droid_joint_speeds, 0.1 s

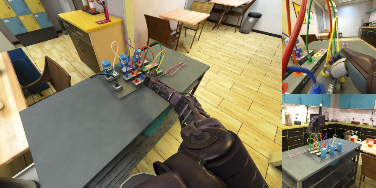R joints 33 43 -31 66 -11 -53 129, 619 -474 54, 74 -8 -67, 4 -99 16, 0, tips 19 34 102, 14 52 106, 6 38 52, -8 36 47, -18 35 43. Torso joints 725. Base. Head -36 49. Camera 112 -47 583, 54 -38 -75, -58 -81 0

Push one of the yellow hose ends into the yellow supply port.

[0.00, 0.00, 0.00, 0.00, 0.00, 0.00, 0.00, 1.00, 0.000, 0.000, 0.000, 0.000, 0.000, 0.000, 0.000, 0.000, 0.000, 0.000, 0.000, 0.000, 0.000, 0.000, 0.000, 0.000, 0.000, 0.000, 0.00, 0.00, 0.00]
